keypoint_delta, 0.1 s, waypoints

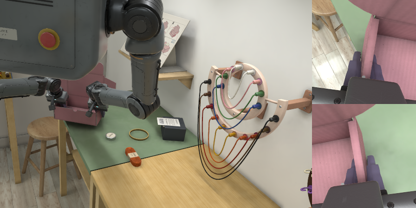R -202 666 1236, 6 85 53, 99 0 -12, 14. L -411 666 1261, 6 85 53, 99 0 -11, 14. Base. Camera 722, 6 42 91, 99 -13 0

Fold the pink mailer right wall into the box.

R501500501504500500495500502 L499500502496500498505500498 B464558453
